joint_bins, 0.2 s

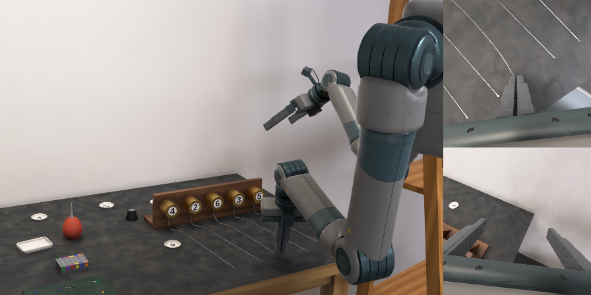R joints 26 5 26 102 12 -81 158, 734 -444 1073, 77 -4 -64, -5 -100 0, 128. L joints 3 -8 -31 101 1 -88 162, 467 -68 833, 23 -26 -94, -74 -67 0, 3. Torso joints 916. Camera -353 1260 1572, 59 -76 -28, -78 -62 4

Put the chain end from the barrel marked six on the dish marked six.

128 128 128 128 128 128 128 255 143 129 124 134 138 112 131 0 128
